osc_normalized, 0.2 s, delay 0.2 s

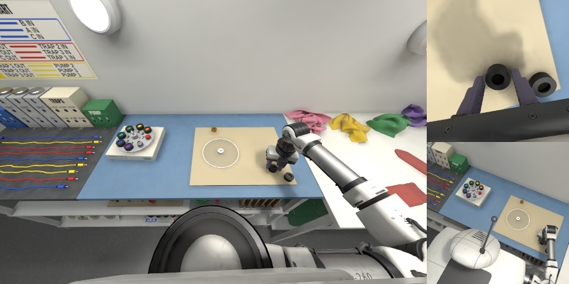R 570 -289 31, 0 0 -100, -24 -97 0, 43. Base. Head -2 50. Camera 247 -3 602, 64 -2 -76, -3 -100 0

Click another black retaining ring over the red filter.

[0.000, -0.001, -0.003, 0.000, 0.000, 0.000, 0.58, 0.000, 0.000, 0.000, 0.000, 0.000]
